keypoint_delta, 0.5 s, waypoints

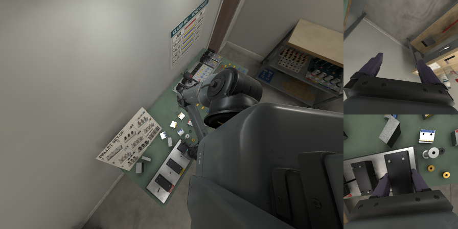R 102 879 59, -21 96 16, 59 0 81, 56. L -247 693 -442, -39 91 -15, -3 -18 -98, 94. Base. Head -80 69. Camera 998, 0 93 36, 100 0 0

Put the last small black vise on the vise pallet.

R499529502505499507493499491 L499500500500501501501500502 B500499500
